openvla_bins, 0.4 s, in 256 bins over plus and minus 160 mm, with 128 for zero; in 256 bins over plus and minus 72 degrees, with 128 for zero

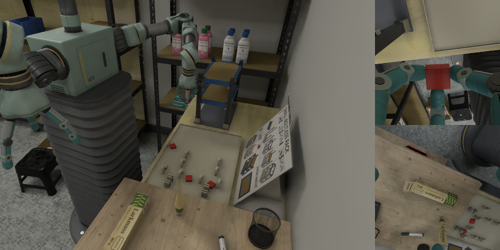R -353 40 567, -3 82 57, 39 -51 77, 142, tips 0 -82 147, 71 41 147, -71 41 147. L -6 -133 1222, -6 74 67, 4 67 -74, 26, tips 0 23 146, 20 -11 146, -14 -8 143. Base. Camera 781, 3 -82 -57

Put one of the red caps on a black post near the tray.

128 128 128 128 128 128 255 128 128 128 128 128 128 128 128 128 164 50 107 139 127 131 19 128 128 128 128 128 128 128 128 128 128 128 128
